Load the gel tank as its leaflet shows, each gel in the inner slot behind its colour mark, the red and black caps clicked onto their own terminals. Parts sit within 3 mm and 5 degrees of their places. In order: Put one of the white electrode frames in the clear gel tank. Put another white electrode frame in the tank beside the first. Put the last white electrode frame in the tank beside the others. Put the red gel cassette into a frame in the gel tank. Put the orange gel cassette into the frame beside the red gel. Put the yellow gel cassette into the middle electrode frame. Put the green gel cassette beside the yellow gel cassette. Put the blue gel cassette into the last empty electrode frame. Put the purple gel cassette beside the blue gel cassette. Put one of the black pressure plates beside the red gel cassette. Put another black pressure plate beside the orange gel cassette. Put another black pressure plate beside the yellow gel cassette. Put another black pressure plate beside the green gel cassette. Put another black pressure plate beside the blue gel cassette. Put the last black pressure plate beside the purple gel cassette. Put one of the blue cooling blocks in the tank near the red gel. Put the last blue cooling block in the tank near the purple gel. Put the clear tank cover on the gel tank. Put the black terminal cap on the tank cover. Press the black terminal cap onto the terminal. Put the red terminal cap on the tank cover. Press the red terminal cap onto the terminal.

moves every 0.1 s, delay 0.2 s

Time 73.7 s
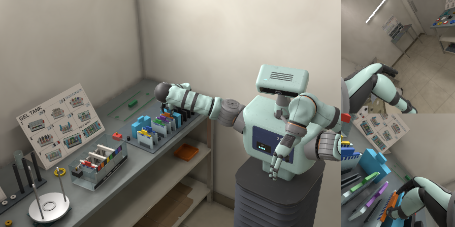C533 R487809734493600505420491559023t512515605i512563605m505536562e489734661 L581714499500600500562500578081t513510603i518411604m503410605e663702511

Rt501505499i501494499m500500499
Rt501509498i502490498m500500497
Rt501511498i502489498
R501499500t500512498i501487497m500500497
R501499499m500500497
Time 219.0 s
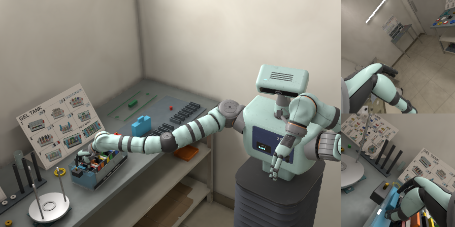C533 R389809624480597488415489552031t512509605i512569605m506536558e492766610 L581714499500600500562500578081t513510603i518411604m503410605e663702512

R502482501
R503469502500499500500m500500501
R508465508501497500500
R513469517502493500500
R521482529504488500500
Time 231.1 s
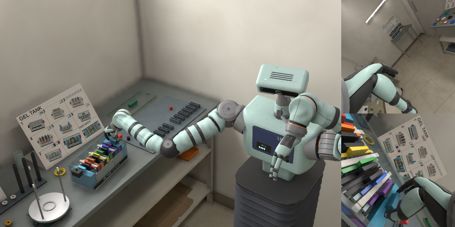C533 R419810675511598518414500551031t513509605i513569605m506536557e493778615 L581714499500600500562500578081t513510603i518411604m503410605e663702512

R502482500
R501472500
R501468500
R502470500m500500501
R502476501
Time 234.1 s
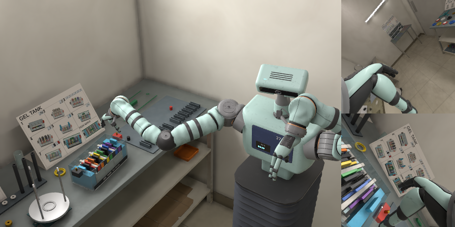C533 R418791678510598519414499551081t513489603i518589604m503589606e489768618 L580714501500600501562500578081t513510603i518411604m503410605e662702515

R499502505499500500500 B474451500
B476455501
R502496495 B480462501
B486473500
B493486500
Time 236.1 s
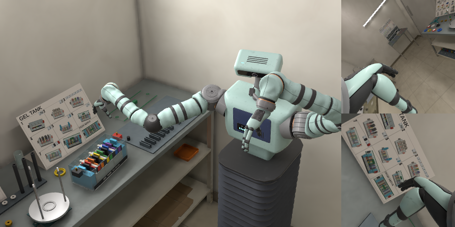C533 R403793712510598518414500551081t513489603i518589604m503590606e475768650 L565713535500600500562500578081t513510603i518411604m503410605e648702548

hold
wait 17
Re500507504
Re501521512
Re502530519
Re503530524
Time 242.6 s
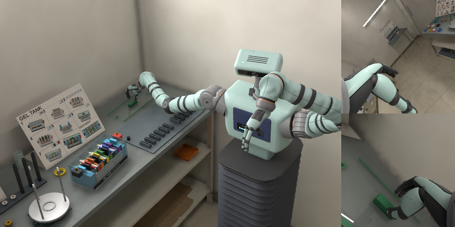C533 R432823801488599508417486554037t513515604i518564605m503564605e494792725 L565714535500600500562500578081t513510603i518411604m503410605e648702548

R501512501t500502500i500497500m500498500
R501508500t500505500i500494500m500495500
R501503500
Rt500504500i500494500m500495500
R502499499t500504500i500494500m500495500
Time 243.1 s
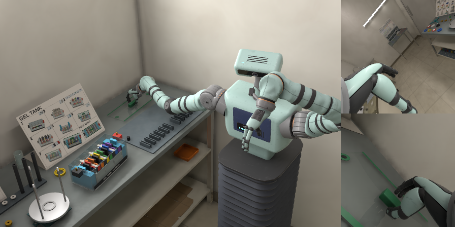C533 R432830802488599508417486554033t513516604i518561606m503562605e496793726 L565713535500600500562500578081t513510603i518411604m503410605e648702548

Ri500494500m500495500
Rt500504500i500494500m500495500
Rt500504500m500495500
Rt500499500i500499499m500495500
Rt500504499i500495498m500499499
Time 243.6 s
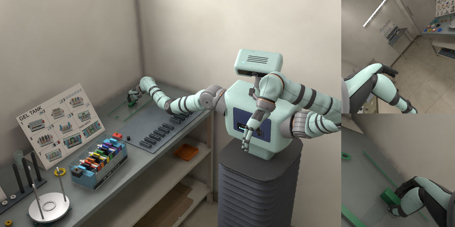C533 R432831801488599508417486554021t513521604i518554606m504555605e497794726 L565714535500600500562500578081t513510603i518411604m503410605e648702548

Rt501510497i499492497m500498498
Rt501517495i499489497m500497498
Rt501517495i499489496
R501496500i500488496
R501485500m500496498
R501472500
R501459500
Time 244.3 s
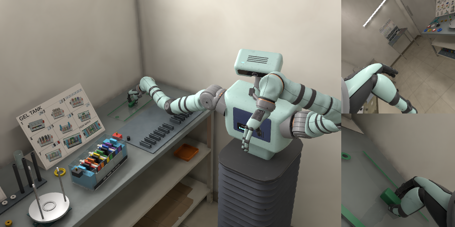C533 R432831801488599508417486554017t513522604i518552605m503553605e496794726 L565714535500600500562500578081t513510603i518411604m503410605e648702548

R502448498e484481498
R501446491
R498450483
R494460471
R492470460
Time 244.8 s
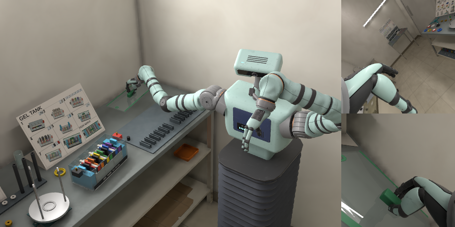C533 R432809800488599508417486554017t512522604i519551605m503553604e490787723 L565713535500600500562500578081t513510603i518411604m503410605e648702548

R490481453t503517496
R490489450499499500500
R490492448
R490493448
R490494449
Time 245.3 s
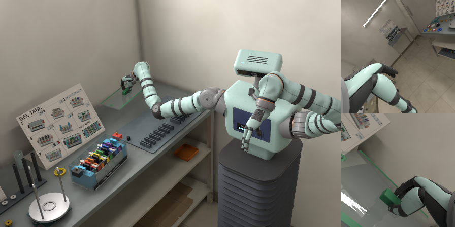C533 R428796778488599508417486553017t512522605i519551605m503553604e480788705 L565714535500600500562500578081t513510603i518411604m503410605e648702548

R489494449
R489494448499499500500
R489493448
R489493448500499500500
R489493448t503517494m500496499
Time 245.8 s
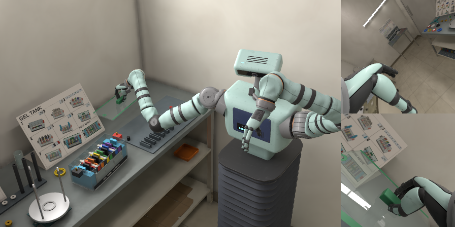C533 R423794752488599508417486553017t512522605i519551605m503553604e478792681 L565713535500600500562500578081t513510603i518411604m503410605e648702548

R490493449499499500500e506503467
R490493449
R490494449499499500500
R490493449500499500500
R490493449500499500500
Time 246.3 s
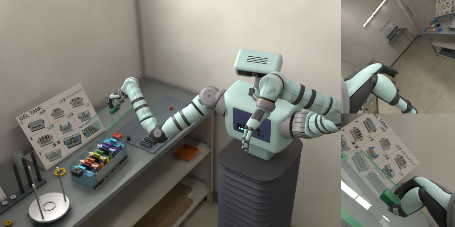C533 R417791720488599507416486552017t513522604i519551605m503553605e481793662 L565714535500600500562500578081t513510603i518411604m503410605e648701548

R490493449
R490493450
R490493450500499500500
R490493449
R490493450499499500500e507494482
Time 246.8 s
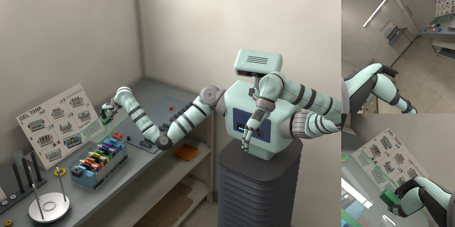C533 R412789691488599507415486551017t513522604i519551605m503553605e487792646 L565714535500600500562500578081t513510603i518411604m503410605e648701548

R490492450
R491493451
R492496454500499501500
R492499460
R495508473499499500500
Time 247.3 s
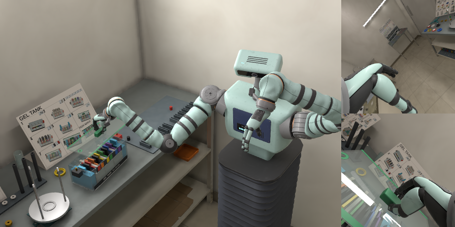C533 R407787662489599507415487550017t513522604i519551605m503553605e491787635 L565714535500600500562500578081t513510603i518411604m503410605e648702548

R498516486499499500500
R501516496
R501510500
R501504501
R502499501
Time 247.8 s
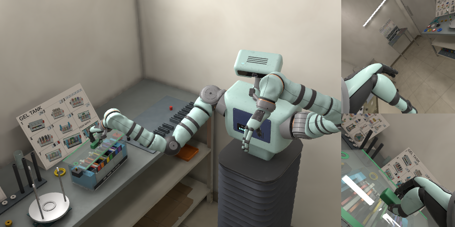C533 R404792649488599507414486549017t513522604i519551605m503553605e494789633 L565714535500600500562500578081t513510603i518411604m503410605e648702548

hold
hold
hold
hold
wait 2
R501496501
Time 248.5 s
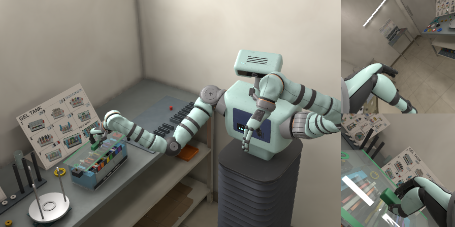C533 R404795649488599507414486549017t513522604i519551605m503553605e495790633 L565714535500600500562500578081t513510603i518411604m503410605e648702548

hold
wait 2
R501498502500501500500
R501499502499502499500
R501501502499502499500
R501502501
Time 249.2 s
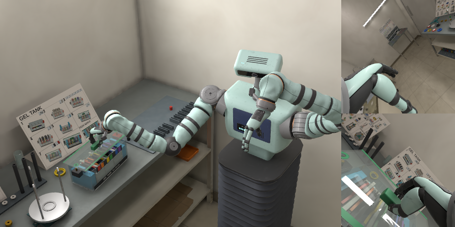C533 R404794649488599507414486549017t513522604i519551605m503553605e494789633 L565714535500600500562500578081t513510603i518411604m503410605e648702548

R501502501
R502502500
R502502500
R502502501
R502503501
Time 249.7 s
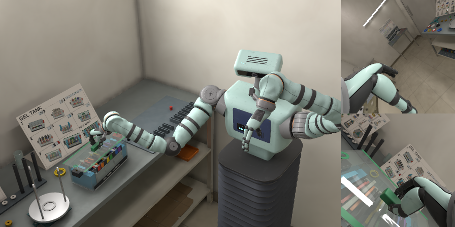C533 R404797650489599506415488551017t513522604i519551605m503553605e495790633 L565714535500600500562500578081t513510603i518411604m503410605e648702548

R501503500
R501502500
R502502500
R502501500
hold
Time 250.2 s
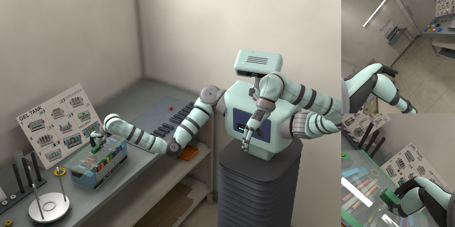C533 R404800650489599506415488551017t513522604i519551605m503553605e495792634 L565714535500600500562500578081t513510603i518411604m503410605e648702548

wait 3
R501498501
hold
hold
Re497505508
Re494511519
Re492513526
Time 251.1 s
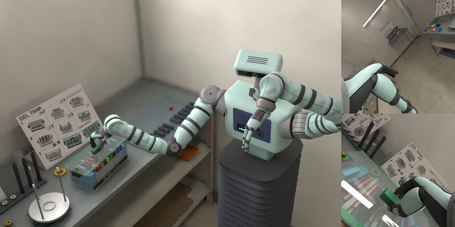C533 R404801650489599506415488551017t513522604i519551605m503553605e496792634 L565714535500600500562500578081t513510603i518411604m503410605e648702548

R501498501e491512528
R501498501499500500500e490510529
Re492506521
hold
hold
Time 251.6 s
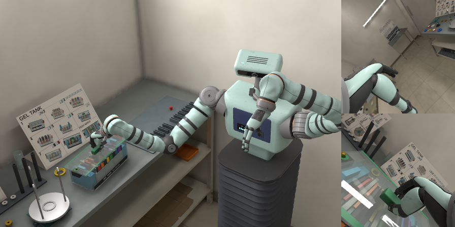C533 R404801650489599506415488551017t513522604i519551605m503553605e491799647 L565714535500600500562500578081t513510603i518411604m503410605e648701548

hold
R501499500t501509498i499494498m501498499
Rt501500500i500499500m500499500
Rt500499500i500501500m500501500
Rt500498500i500501500m499502500
Rt500498500i500502500m500503500
Rt500498500i500503500m500503500
Rt500494500i500509500m500507500
Rt500497500m500506500
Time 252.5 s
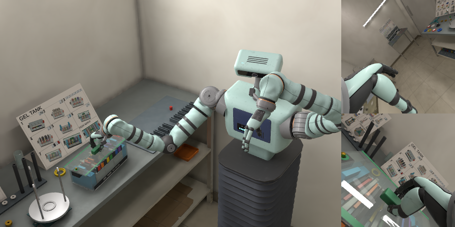C533 R404801650489599506415488551022t513520604i519554606m503555605e490799650 L565714535500600500562500578081t513510603i518411604m503410605e648702548

hold
Ri499502499
hold
Ri499500500
R502491501t500503500i500499500
R502478502t500508499i500496500m500498500
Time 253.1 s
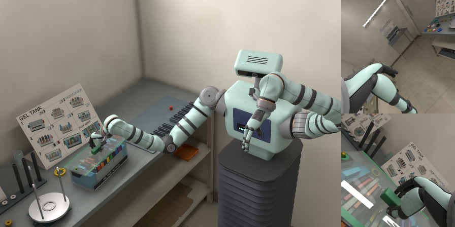C533 R404801650489599506415488552033t513516604i518562605m503562605e490800650 L565714535500600500562500578081t513510603i518411604m503410605e648702548

R506470509500501500500t500501500i500499500m501500500
R513469522501501501500t500506499i500496499m500497499
R519478533501501501500t500498500i500500501m500499500
R523492541501502501500e505514513
R525502544502503501500t500497501i500501501e508521519
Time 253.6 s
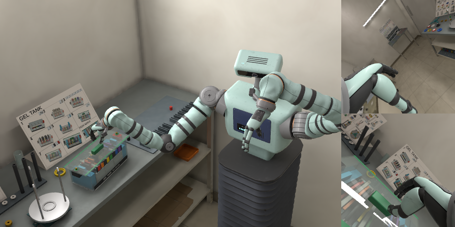C533 R406791654489599506416487552027t513520604i518560605m504561605e489796648 L565714535500600500562500578081t513510603i518411604m503410605e648702548

R526506545502503501500
R526507545501502501500
R526507544501502501500
R526507544502503501500
R526507545502503501500e511517523
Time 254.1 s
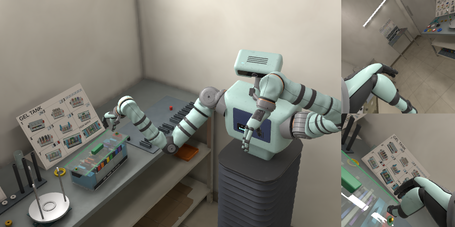C533 R419791679486599508418484555029t513519605i518560606m503560605e493806656 L565714535500600500562500578081t513510603i518411604m503410605e648702548

R525510543502502501500e514518526
R523518540502502501500
R518528532501502501500
R512537521
R507539511
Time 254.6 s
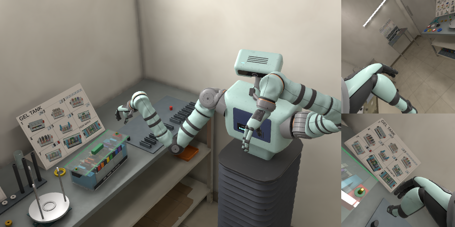C533 R431798703484598512421480558029t513519605i518560606m503560605e500816669 L565713535500600500562500578081t513510603i518411604m503410605e648701548

R503536504e529516514
R502528500e522511512
R501519500
R501511500
hold
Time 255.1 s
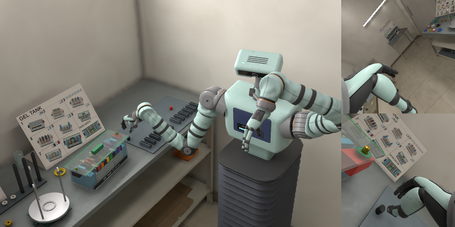C533 R434818709484598512422479559029t513519605i518560606m503560605e516826678 L565714535500600500562500578081t513510603i518411604m503410605e648702548

R501499501
hold
hold
hold
R501507500
R500516500
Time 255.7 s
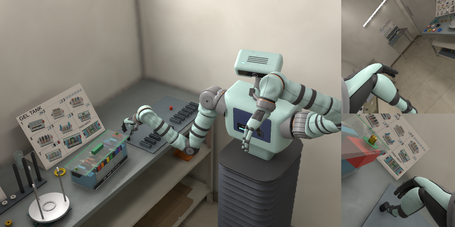C533 R434821709484598512422480559029t513519605i518560606m503560605e518827679 L565714535500600500562500578081t513510603i518411604m503410605e647702548

R500517500
R501515501t500504500i500495499m500498500
R501509500t500506500i500493499m500495500
R501504500
Rt500505500i500495500m500495500
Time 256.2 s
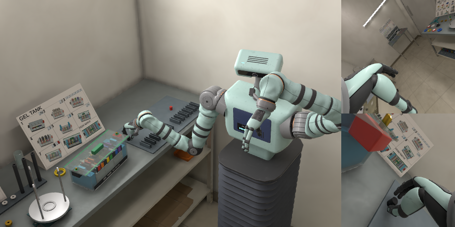C533 R434829709484598512422480559025t513520605i518557605m503559605e522828681 L565714535500600500562500578081t513510603i518411604m503410605e648702548

Rt500504500i500496500m500495500
Rt500505500i500496500m500495500
Rt500500499i500501500m500495500
Ri500501500m500495500
Rt500505499i500497500m500500499
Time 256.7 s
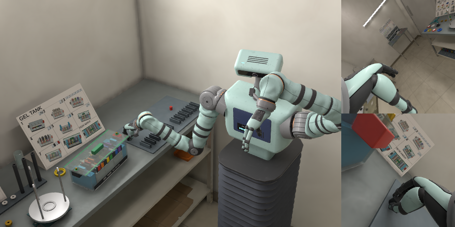C533 R434830709484598512422480559014t513526605i518552605m503552605e523829681 L565714535500600500562500578081t513510603i518411604m503410605e648702548

R501497501t500511498i500494499m500499499
R501486500i500494498
R501474500t501510497i499494498m500497499
R500462500t501510497i499493497
R499453498i499493498e469487489
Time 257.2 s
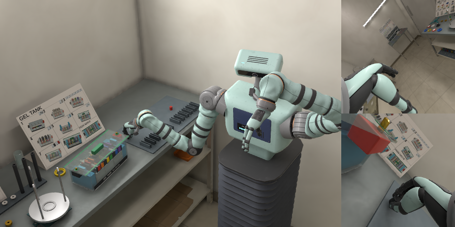C533 R434826709483598512421480558011t512527605i518551606m503551605e522828681 L565714535500600500562500578081t513510603i518411604m503410605e648702548

R496452491t501510497m501496498
R491454484t501511497i500492498
R486463474501495500500
R481474466501490500500
R478483461500489500500e486487487
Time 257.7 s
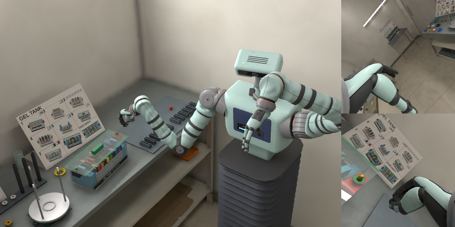C533 R431802703483598512421479558011t513527605i518551606m504551605e505820672 L565714535500600500562500578081t513510603i518411604m503410605e648702548

R477488458500490501500t502513496i499492497e489489489
R476491457499490501500t502514495m500496498e490489487
R476492457499490500500e490488487
R476491456500490500500i499491497
R475491456500490501500
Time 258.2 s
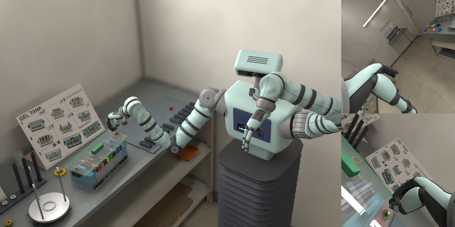C533 R419795680481598509411479541010t513528604i518551605m504551605e497812663 L565714535500600500562500578081t513510603i518411604m503410605e648702548

R476492457499490501500
R476492457499489501500
R475492456499489501500e487483494
R476492456499490501500e486481494
R476491457499490501500e486478493
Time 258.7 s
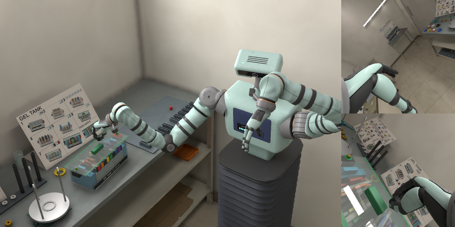C533 R405791654480598506405479523010t513528604i518551606m504551605e490803656 L565714535500600500562500578081t513510603i518411604m503410605e648701548

R475491456499490501500
R476492456499490500500
R476493458499490500500
R479495462499490501500
R483499468499491501500
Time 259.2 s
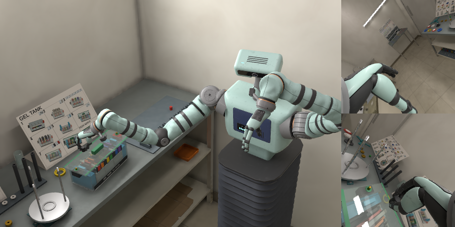C533 R392787629480598502402480505010t513528604i518551606m504551605e483789651 L565714535500600500562500578081t513510603i518411604m503410605e648701548

R489509479499494501500
R494517489
R498517496
R501512500
R502505500
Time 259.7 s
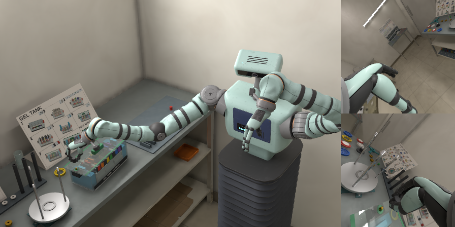C533 R385791616479598500402479494010t513528604i518551606m504551605e479779649 L565714535500600500562500578081t513510603i518411604m503410605e648701548

hold
R501499501
hold
hold
hold
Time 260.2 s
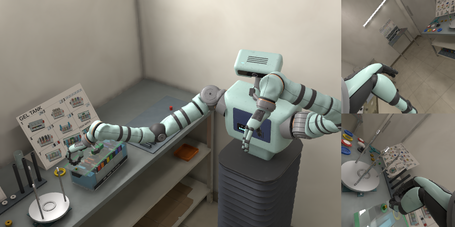C533 R385794616479598499402479494010t513528604i518551606m504551605e479781649 L565714535500600500562500578081t513510603i518411604m503410605e648701548

R502499500
R503501500
R503503500
R503503500
R502503501
R501504501
R501504501
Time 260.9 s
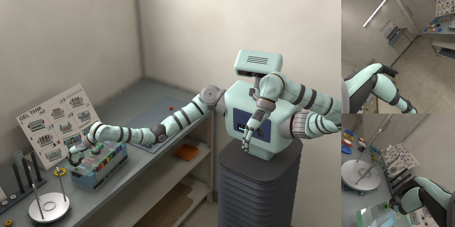C533 R385796615479598499402479494010t513528604i518551606m504551605e480782649 L565714535500600500562500578081t513510603i518411604m503410605e648701548

R502503501
R502503500
R501504500
R501504501t501512496i499490496
R501504501
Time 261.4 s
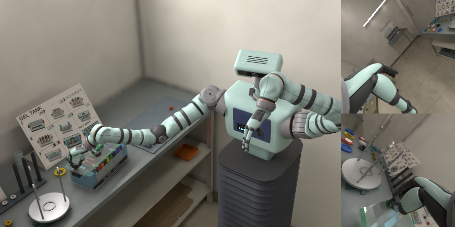C533 R385799615479598499402479494010t513528604i518551606m504551605e480784650 L565714535500600500562500578081t513510603i518411604m503410605e648701548

R501503501
hold
hold
Rt500508498i500494498m500498499
Rt500501500i500499500m500499500
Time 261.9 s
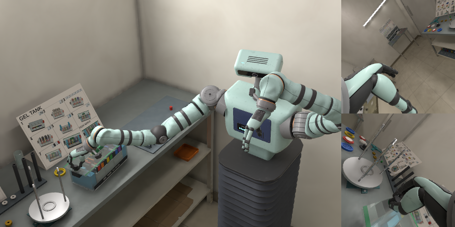C533 R385801615479598499402479494010t513528604i518551605m504551604e480785650 L565714535500600500562500578081t513510603i518411604m503410605e648701548

Rt500499500i500501500m500501500
Rt500499500i500501500m500502500
Rt500498500i500502500m500502500
Rt500497500i500502500m500503500
Rt500495500i500505500m500505500
